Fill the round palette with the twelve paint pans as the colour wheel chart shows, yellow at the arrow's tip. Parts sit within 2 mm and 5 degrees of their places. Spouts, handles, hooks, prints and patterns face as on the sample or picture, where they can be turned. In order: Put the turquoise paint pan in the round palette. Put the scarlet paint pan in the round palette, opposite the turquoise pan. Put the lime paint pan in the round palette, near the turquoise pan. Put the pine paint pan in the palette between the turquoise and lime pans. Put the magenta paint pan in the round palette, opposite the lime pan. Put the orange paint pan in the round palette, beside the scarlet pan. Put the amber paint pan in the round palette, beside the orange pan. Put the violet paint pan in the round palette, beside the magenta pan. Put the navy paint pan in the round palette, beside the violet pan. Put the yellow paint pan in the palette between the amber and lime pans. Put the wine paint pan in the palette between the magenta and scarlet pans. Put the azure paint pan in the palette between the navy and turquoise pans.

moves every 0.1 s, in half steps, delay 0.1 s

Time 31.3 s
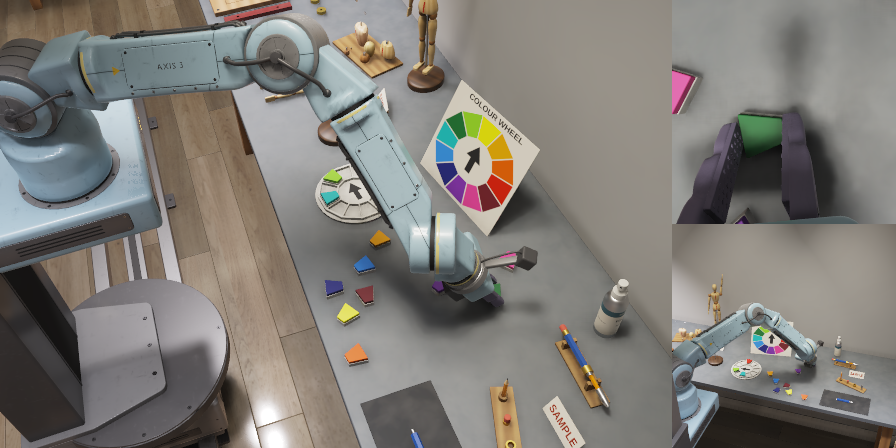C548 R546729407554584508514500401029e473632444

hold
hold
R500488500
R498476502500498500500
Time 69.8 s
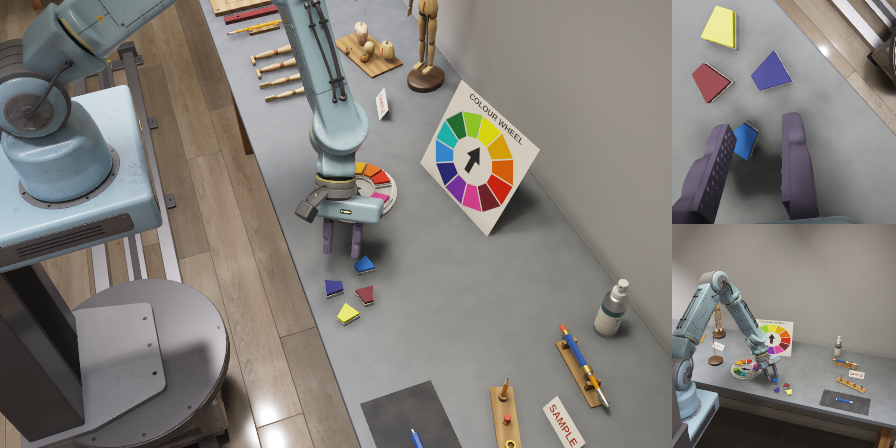C548 R480717424490587451402500521035e460602481

R487522460502466500500
R490526471502470500500
R496524483500478498500
R498514491500488498500
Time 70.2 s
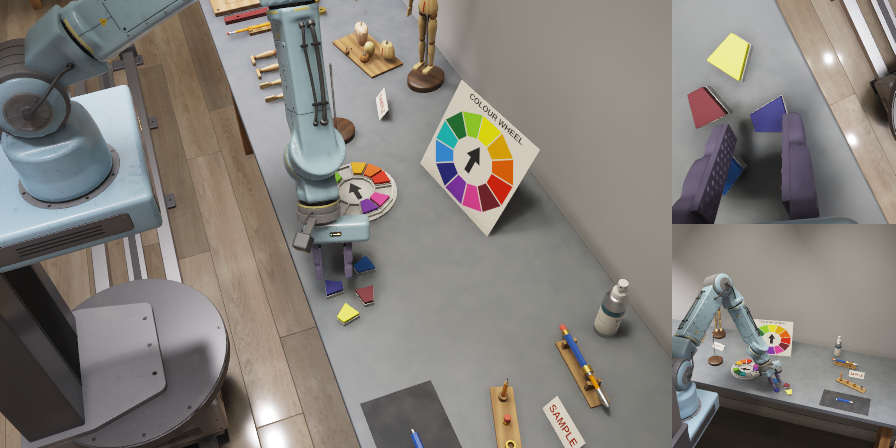C548 R477722416502587452400500496035e463606479

hold
hold
hold
R502510502
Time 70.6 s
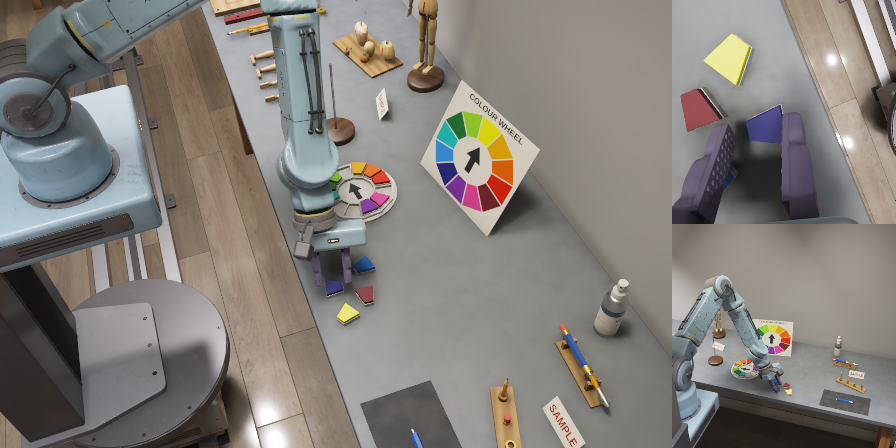C548 R477723415505588452400501490035e463609480

R502520502500498502500
R502520502
R502516500
R500512500
